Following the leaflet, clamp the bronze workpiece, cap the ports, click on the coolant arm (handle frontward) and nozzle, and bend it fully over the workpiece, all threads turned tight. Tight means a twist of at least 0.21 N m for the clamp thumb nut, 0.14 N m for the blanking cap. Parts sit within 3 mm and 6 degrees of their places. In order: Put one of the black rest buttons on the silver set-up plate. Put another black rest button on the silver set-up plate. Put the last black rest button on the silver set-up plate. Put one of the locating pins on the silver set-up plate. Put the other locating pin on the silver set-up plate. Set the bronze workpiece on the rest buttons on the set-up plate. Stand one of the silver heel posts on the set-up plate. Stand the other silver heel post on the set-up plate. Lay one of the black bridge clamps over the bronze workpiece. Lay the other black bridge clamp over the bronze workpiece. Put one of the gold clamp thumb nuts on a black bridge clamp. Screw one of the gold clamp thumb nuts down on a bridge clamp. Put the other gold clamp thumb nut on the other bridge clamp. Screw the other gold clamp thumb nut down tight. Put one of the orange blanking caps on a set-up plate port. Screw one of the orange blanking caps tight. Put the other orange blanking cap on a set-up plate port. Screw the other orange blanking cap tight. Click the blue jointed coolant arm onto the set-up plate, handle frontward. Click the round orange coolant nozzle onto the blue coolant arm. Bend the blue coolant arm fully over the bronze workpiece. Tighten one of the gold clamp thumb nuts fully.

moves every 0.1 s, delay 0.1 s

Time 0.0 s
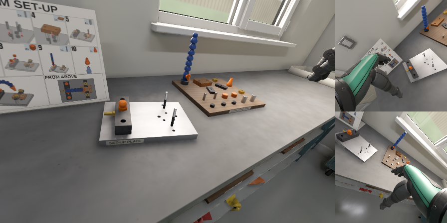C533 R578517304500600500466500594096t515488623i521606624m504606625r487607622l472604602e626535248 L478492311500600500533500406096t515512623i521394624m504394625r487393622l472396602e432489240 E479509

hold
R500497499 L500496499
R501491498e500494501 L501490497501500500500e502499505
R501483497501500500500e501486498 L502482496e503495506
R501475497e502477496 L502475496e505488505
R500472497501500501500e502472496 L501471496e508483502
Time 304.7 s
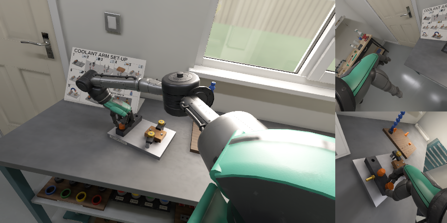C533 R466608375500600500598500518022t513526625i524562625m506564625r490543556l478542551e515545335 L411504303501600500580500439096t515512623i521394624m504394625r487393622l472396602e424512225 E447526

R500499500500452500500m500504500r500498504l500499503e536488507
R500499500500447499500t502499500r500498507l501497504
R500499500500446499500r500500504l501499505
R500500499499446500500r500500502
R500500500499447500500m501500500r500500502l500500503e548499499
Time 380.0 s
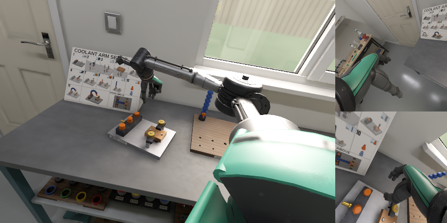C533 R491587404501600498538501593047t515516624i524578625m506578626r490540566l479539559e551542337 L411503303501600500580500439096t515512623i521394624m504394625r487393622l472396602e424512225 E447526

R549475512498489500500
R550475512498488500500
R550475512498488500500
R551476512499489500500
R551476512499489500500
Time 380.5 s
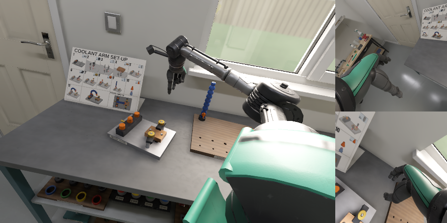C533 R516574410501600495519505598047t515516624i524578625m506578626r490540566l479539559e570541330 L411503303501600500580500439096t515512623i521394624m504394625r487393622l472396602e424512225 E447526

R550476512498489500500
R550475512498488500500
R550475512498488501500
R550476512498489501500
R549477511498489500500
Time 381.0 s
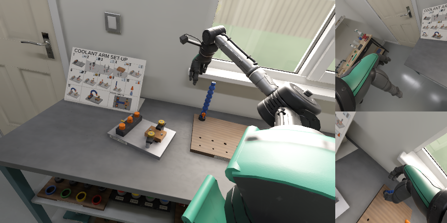C533 R541562416501600492498508600047t515516624i524578625m506578626r490540566l479539559e578540325 L411503303501600500580500439096t515512623i521394624m504394625r487393622l472396602e424512225 E447526

R547480511499489500500
R544482511499490500500
R536490509499492500500
R524500505499494500500
R513505503
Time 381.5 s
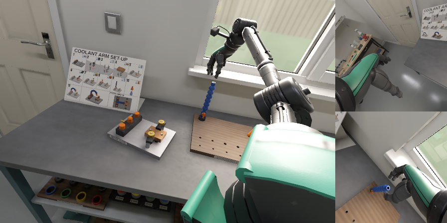C533 R563554422502599490482510598047t515516624i524578625m506578626r490540566l479539559e575538328 L411503303500600500580500439096t515512623i521394624m504394625r487393622l472396602e424512225 E447526

R506504501
hold
hold
R500500500500499500500
R500500500
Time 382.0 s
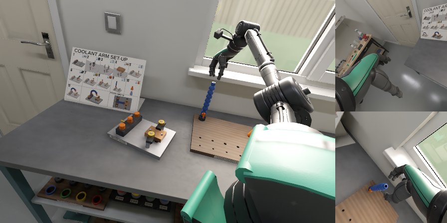C533 R565555422502599490480510598047t515516624i524578625m506578626r490540566l479539559e575538328 L411503303501600500580500440096t515512623i521394624m504394625r487393622l472396602e424512225 E447526

hold
hold
R501509501
R502519502501500500500
R503531502
R502537501
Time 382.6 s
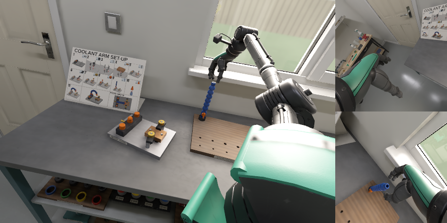C533 R565560423503600490480510597047t515516624i524578625m506578626r490540566l479539559e576539327 L411503303501600500580500439096t515512623i521394624m504394625r487393622l472396602e424512225 E447526

R501540500
R500539500
R500532500
R500525500
R500517500
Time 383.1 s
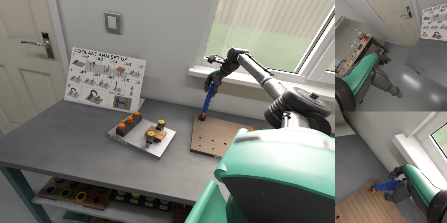C533 R566579423502599490480510597047t515516624i524578625m506578626r490540566l479539559e582541323 L411503303501600500580500439096t515512623i521394624m504394625r487393622l472396602e424512225 E447526

R500512500
R500506499
hold
R501500500
hold
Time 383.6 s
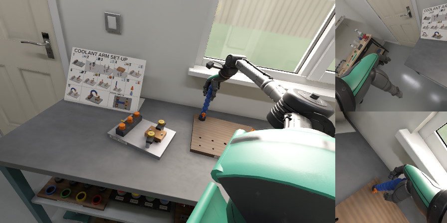C533 R565584423502600490480510597047t515516624i524578625m506578626r490540566l479539559e583542322 L411503303501600500580500439096t515512623i521394624m504394625r487393622l472396602e424512225 E447526

hold
Rt500505500i500495500m500495500
hold
Ri500495500m500495500
Rt500504500i500495500m500494500
Rt500504500i500495500m500495500
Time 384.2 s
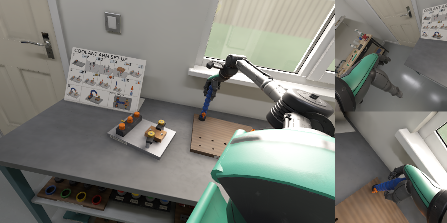C533 R566584423502600490480510597038t515520624i524573625m506573626r490540566l479539559e583542322 L411503303501600500580500440096t515512623i521394624m504394625r487393622l472396602e424512225 E447526

Rt500504500i500495500m500494500
Rt500504500i500495500m500494500
Rt500504500i500495500m500494500
Rt500505500i500494500m500494500
Rt500501500i500499500m500499500
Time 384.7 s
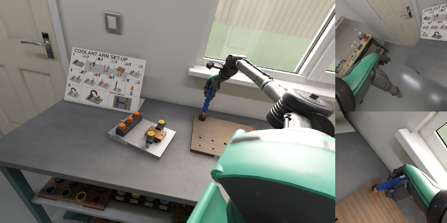C533 R566584423502600490480510597026t515525625i524566626m506565626r490540566l479539559e583542322 L411503303501600500580500440096t515512623i521394624m504394625r487393622l472396602e424512225 E447526

Rt500506498i499497499m500497498r500500499l500500499
Rt501512497i499495498m500495497r500500497l500500497
Rt501515496i499493498m499493497l501500497
Ri499493498r500500497
Rt501515496i499493498m499492497r500500497l501501498
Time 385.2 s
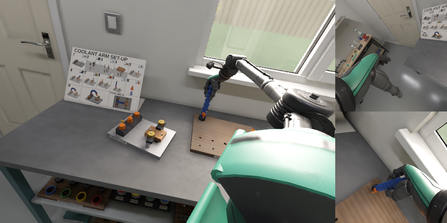C533 R566584423502600490480510597023t515526624i524565625m506564625r490540563l479540557e583542322 L411503303501600500580500439096t515512623i521394624m504394625r487393622l472396602e424512225 E447526

Rl501501498
Rt501514497r500500497l500500498
Rr500500497l500500498
hold
R499498499r500501497l500501498
R500491499
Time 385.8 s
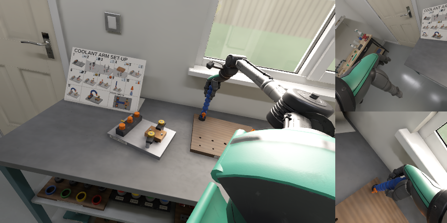C533 R566584423502600490480510597023t515526624i524564625m506563625r490540559l479540553e583542322 L411503303501600500580500440096t515512623i521394624m504394625r487393622l472396602e424512225 E447526

R500482500
R500477500r500501499l500501498
R497476499
R488475495500501500500
R477475491500502500500i499492498r499502499
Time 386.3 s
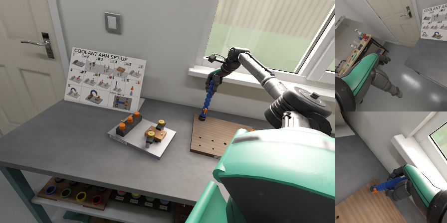C533 R565576423502600490480510597023t515526624i524565625m506563625r490541557l478542551e582541323 L411503303501600500580500440096t515512623i521394624m504394625r487393622l472396602e424512225 E447526

R464480486500502500500
R454486483500503500500
R447490480500503500500
R445491479499503500500
R445492479499503500500
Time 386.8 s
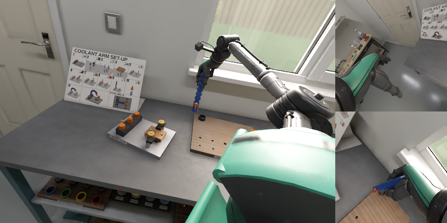C533 R547567416502600491484509598022t515526624i524564625m506563625r490543556l478542550e582540322 L411503303501600500580500440096t515512623i521394624m504394625r487393622l472396602e424512225 E447526

R444493479499503500500
R444493479500504500500
R444492479500504501500
R444492479499503501500
R444492479499503500500
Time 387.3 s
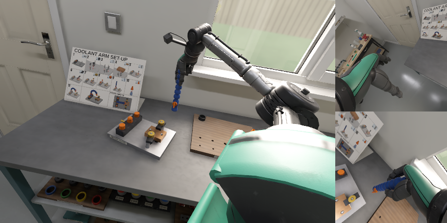C533 R519563405501600491490509599022t515526624i524564625m506563625r490543556l478542550e576540327 L411503303500600500580500440096t515512623i521394624m504394625r487393622l472396602e424512225 E447526

R444493479499503500500e470497516
R444492479500503500500t500514496m500493498e469494515
R445492479500503500500e466493513
R447494479500503500500e464495512
R450498481499503500500e464495510
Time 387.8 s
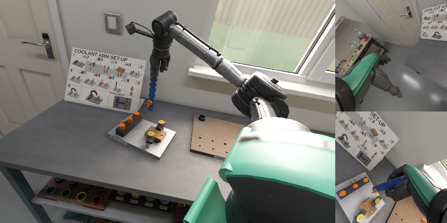C533 R490560395500600490496510599022t515526624i524564625m506563626r490543556l478542550e561538334 L411504303501600500580500440096t515512623i521394624m504394625r487393622l472396602e424512225 E447526

R455502483499503500500
R469508488
R483512493
R494510497
R498505499500500501500
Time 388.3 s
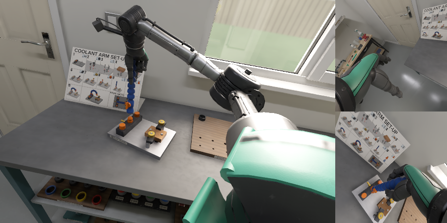C533 R472562388500599489500511599022t515526624i524564625m506564626r490543556l478542550e548537337 L411503303501600500580500440096t515512623i521394624m504394625r487393622l472396602e424512225 E447526

hold
hold
hold
hold
hold
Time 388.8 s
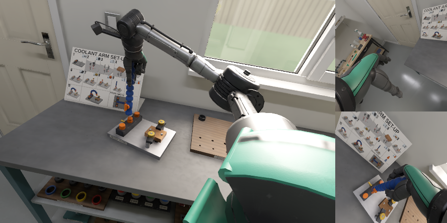C533 R471564387499599489500511599022t515526624i524564625m506564626r490543556l478542550e547538337 L411503303501600500580500439096t515512623i521394624m504394625r487393622l472396602e424512225 E447526

R501502500501501499500
R501504500502502499500
R500508500502501499500
R500509500
R501510500
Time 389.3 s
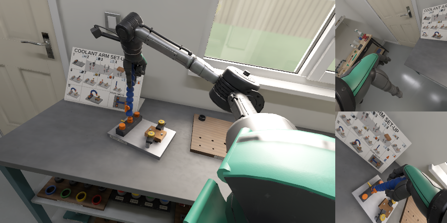C533 R471566388500600491501509600022t515526624i524564625m506564626r490543556l478542550e548538337 L411503303501600500580500440096t515512623i521394624m504394625r487393622l472396602e424512225 E447526

R501509500
R500508500
R500507499
R500504499
R500501499500501500500
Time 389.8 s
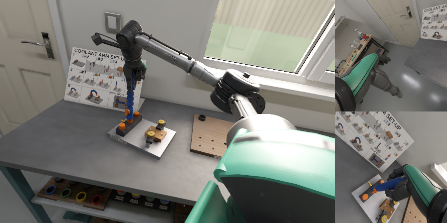C533 R471570388500600491501509600022t514526624i524564625m506564626r490543556l478542550e549540337 L411503303501600500580500440096t515512623i521394624m504394625r487393622l472396602e424512225 E447526

hold
hold
hold
R500503500
R500506500
R501508500
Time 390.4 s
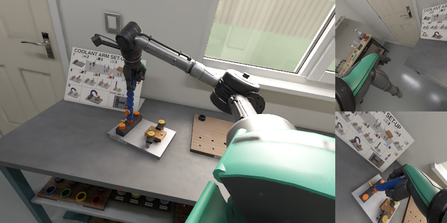C533 R471571388500600491502509600022t514526624i524564625m506564626r490543556l478542550e549540337 L411503303501600500580500439096t515512623i521394624m504394625r487393622l472396602e424512225 E447526

R500508500
R500508499t502514497m500493497
R500511499
R500511501
R500512501
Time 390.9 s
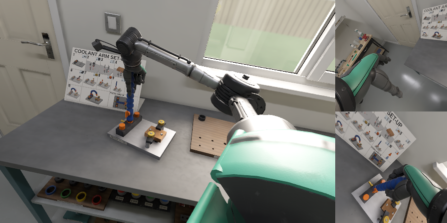C533 R471574388500600492502508600020t515527624i523561625m506563625r490543556l478542550e549541338 L411503303501600500580500440096t515512623i521394624m504394625r487393622l472396602e424512225 E447526

R500513500
R500513500
hold
hold
R500514501
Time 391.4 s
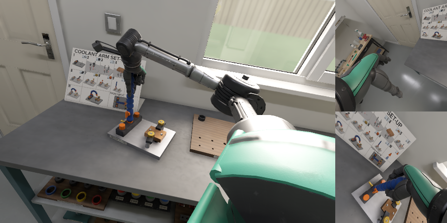C533 R471575388500600492502508600020t515527624i523561625m506562625r490543556l478542550e549541338 L411503303500600500580500440096t515512623i521394624m504394625r487393622l472396602e423512225 E447526

hold
R500515500
R500516501
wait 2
R500513500
R500509500
R500506500
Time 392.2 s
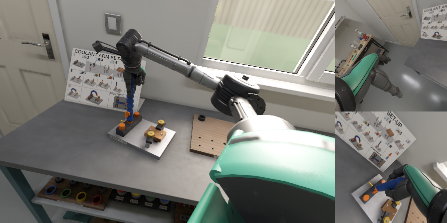C533 R471575388500600493502507600020t515527624i523561624m506562625r490543556l478542550e549542338 L411503303500600500580500440096t515512623i521394624m504394625r487393622l472396602e423512226 E447526

R500503500
R500499500
R500496500
R500496500
R500496500
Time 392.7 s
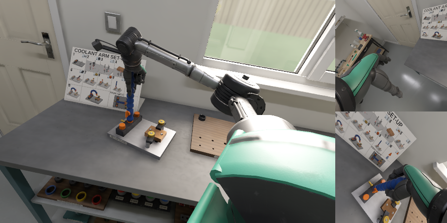C533 R471574387501600491502509600020t515527624i523561625m506563625r490543556l478542550e549541337 L411503303501600500580500439096t515512623i521394624m504394625r487393622l472396602e424512225 E447526

hold
R500496500
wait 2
R500497500t501507498i500498499m500497499
R500498499t500501500i500501500m500501500
Rt500499500
R501499499500499500500t500499500i500502500m500502500
Rt500498500i500502500m500502500
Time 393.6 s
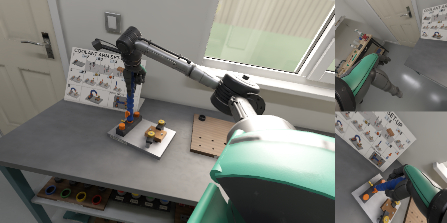C533 R471574387500600491502509600023t515525625i524563625m506563625r490543556l478542550e549541337 L411503303501600500580500439096t515512623i521394624m504394625r487393622l472396602e424512225 E447526

R501501499t500497500i500502500m500503500
Rt500492500i500510500m500509500r500499504l500499503
R500499500t500488500i500515500m500514500
R500491500t500491500i500514500m500514500r500498507l501498506
R500480499r500500504l501499503
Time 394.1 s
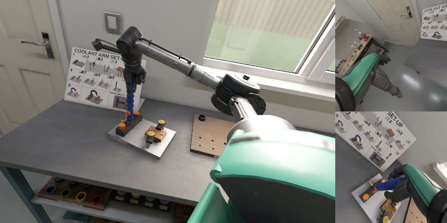C533 R471574387501600491501509600039t515518625i524573625m506572625r490542559l478541553e549541337 L411503303501600500580500440096t515512623i521394624m504394625r487393622l472396602e424512225 E447526

R500467499r500501503l501498504e496489500
R500460499500501500500r500500502l501499503
R500454500r500500502
R500455500l500500502
R500462499r500499501
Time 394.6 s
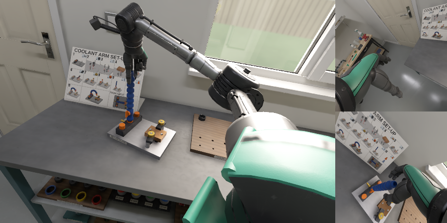C533 R471558387500600491502509600053t514513625i524580625m506581625r490541564l479539558e546536338 L411503303501600500580500440096t515512623i521394624m504394625r487393622l472396602e424512225 E447526

R503472499r500499501
R517484501500499500500
R532494502501498500500r500499501
R545506503
R551514503501498500500
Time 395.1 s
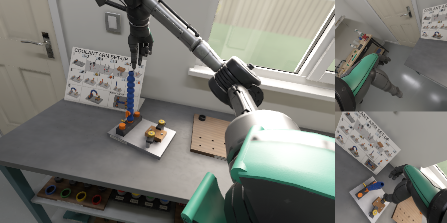C533 R477545388500600492501508600053t514513625i524580625m506581625r490541565l478539559e548533337 L411503303501600500580500440096t515512623i521394624m504394625r487393622l472396602e424512225 E447526

R554519503501498500500
R554520503501498500500
R554521503500498500500
R555521503500498500500
R555521503501498500500
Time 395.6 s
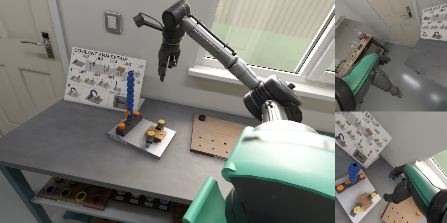C533 R504554389500600494497506600053t514513625i524580625m506581625r490540566l478539559e572539329 L411503303501600500580500439096t515512623i521394624m504394625r487393622l472396602e424512225 E447526

R551519502501498500500e537507472
R533512501e522505481
R513504500e508504493
R501501500
R499499500500500500500
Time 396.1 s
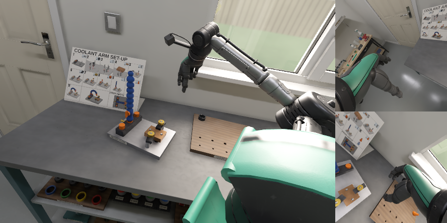C533 R523562390500600495495505600053t514513625i524580625m506581625r490540566l478539559e587542318 L411503303500600500580500439096t515512623i521394624m504394625r487393622l472396602e423512225 E447526

R500500500
R512504501500499500500
R532512502
R549519503501498500500
R555521502
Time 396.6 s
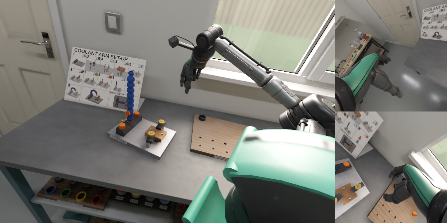C533 R529564391500600495494505600053t514513625i524580625m506581625r490540566l478539559e590543315 L411503303501600500580500439096t515512623i521394624m504394625r487393622l472396602e424512225 E447526

R556521502501498501500
R555521503501498500500e519510470
R555521503501497500500
R554520503501497500500
R555521502501498500500
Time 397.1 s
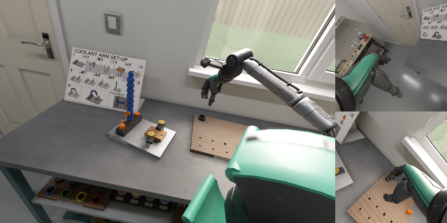C533 R556575393500600496490504599053t514513625i524580625m506581625r490540566l478539559e601547300 L411503303501600500580500439096t515512623i521394624m504394625r487393622l472396602e424512225 E447526

R555521503501498500500
R555521503501498500500e506510482
R554521502501498500500e504511486
R554521502501498500500e502511491
R555521503501498500500
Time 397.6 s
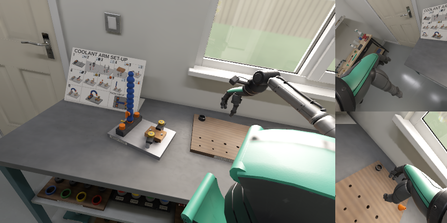C533 R583586394500600498485502599053t514513625i524580625m506581625r490540566l478539559e605551290 L411504303501600500580500439096t515512623i521394624m504394625r487393622l472396602e424512225 E447526

R554521503502498500500
R554521502
R553520502501498499500
R552520502501498499500
R544517502501498500500
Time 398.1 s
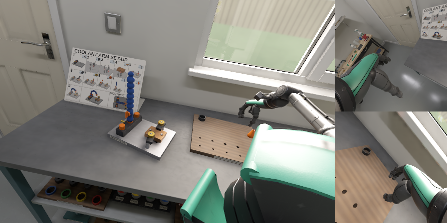C533 R611597396499600499482500598053t514513625i524580625m506581625r490540566l478539559e604555291 L411504303501600500580500440096t515512623i521394624m504394625r487393622l472396602e424512225 E447526

R533513501501499500500
R519507501
R509503501
hold
hold
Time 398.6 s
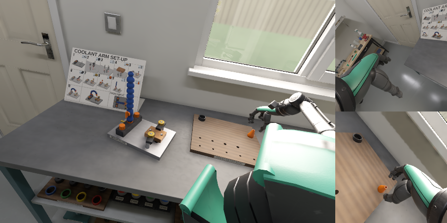C533 R626603397499600500480499598053t514513625i524580625m506581625r490540566l478539559e601556297 L411504303501600500580500440096t515512623i521394624m504394625r487393622l472396602e423512225 E447526

hold
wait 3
R500504499t501505500i500495500m500495500
R500510499
R501515499i500495500m500495500
R501518499499500500500t500505500i500495500m500495500
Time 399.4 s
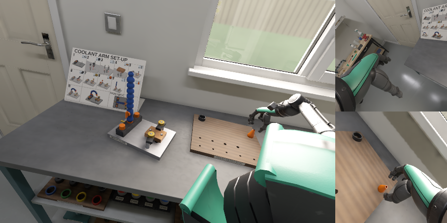C533 R626605397499600501480499598046t515516625i524577625m506578625r490540566l478539559e601557296 L411504303501600500580500440096t515512623i521394624m504394625r487393622l472396602e424512225 E447526

R500519499i500495500m500495500
R500519499t500504500i500495500m500495500
R500516499t500505500i500495500m500495500
R500512500t500505500i500496500m500495500
R500508500t500505500i500495500m500495500
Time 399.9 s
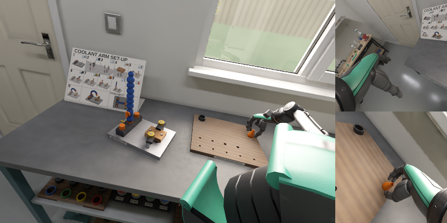C533 R626614396499600500480500598034t515522625i524570625m506571625r490540566l478539559e600560297 L411504303501600500580500439096t515512623i521394624m504394625r487393622l472396602e424512225 E447526

R500505500t500505500i500495500m500495500
R500503500t500505500i500495500m500495500
Rt500501500i499500500m500499500
Rt500507498i499498499m500498499r500500499
Rt501512497i499496499m500496498r500500497l501500498
Rt501516495i499493498m500494497
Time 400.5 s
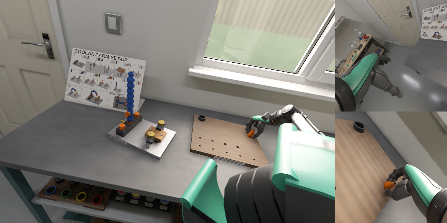C533 R626617397499600500480500598024t515526625i523565625m506565626r490540566l478539559e599561298 L411504303501600500580500440096t515512623i521394624m504394625r487393622l472396602e424512225 E447526

Rt501514496r500500497l501501497
Rt501515496i499492498m500493498r500500497l501501497
Rt501514496
Rr500500497l500500498
Rr500501497l500500498
hold
